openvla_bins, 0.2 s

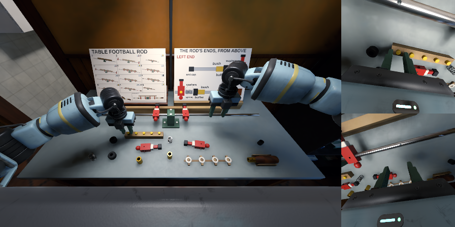R 223 4 547, 0 69 73, 100 0 0, 48. L -219 90 576, 0 69 73, 100 0 0, 28. Base. Head 0 46. Camera 1429, 0 -69 -72

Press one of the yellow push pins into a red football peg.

128 128 128 128 128 128 112 128 132 133 128 129 127 65 128 128 128 128 128
